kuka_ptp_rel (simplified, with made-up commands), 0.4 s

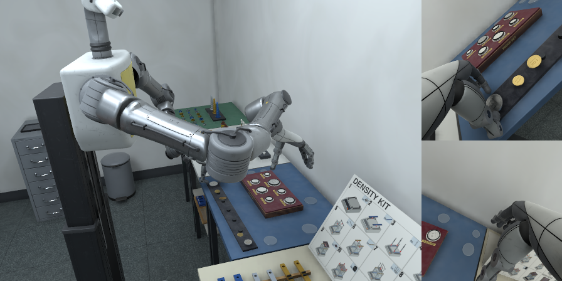R joints 61 47 -57 101 -137 79 -116, 647 -115 274, 0 0 -100, 100 0 0, 104, tips 9 -10 133, 25 112 135, 7 113 135, -11 113 131. L joints 18 59 -86 119 -21 -60 101, 393 229 23, 3 -3 -100, -100 6 -3, 24, tips 15 -22 123, 17 -79 124, 7 -47 80, -11 -43 71. Torso joints 906. Base. Camera 335 -1167 851, 4 91 -40, 100 -7 -6

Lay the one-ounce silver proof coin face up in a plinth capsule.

L: PTP_REL {A1 -0.10, A2 -0.29, A3 0.02, A4 -0.32, A5 -0.10, A6 0.04, A7 0.00}
L: GRIP(23.5)
L: SET_thumb({thumb_x 0.6, thumb_y -2.1, thumb_z 0.0})
L: SET_index({index_x 0.5, index_y 2.0, index_z 0.0})
